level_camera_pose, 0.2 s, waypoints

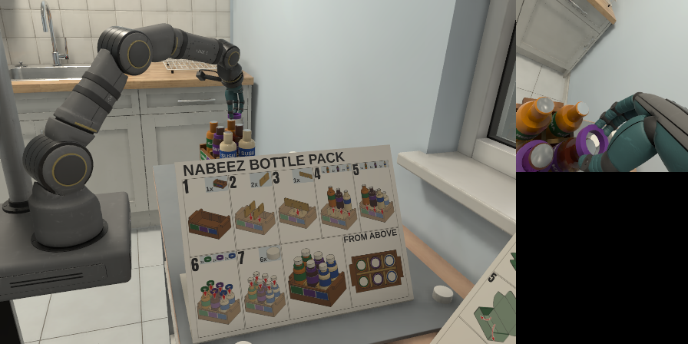R -65 333 1239, 0 100 0, 30 0 95, 35, tips 13 15 105, 18 62 105, 3 62 105. Base. Camera 540, 1 39 92, 100 -2 0
R484583560500600500530500595035t500500500i500500500m500500500 B500500500

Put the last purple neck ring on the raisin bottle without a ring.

R487587561500600500531499595020t502519496i499489497m500494498
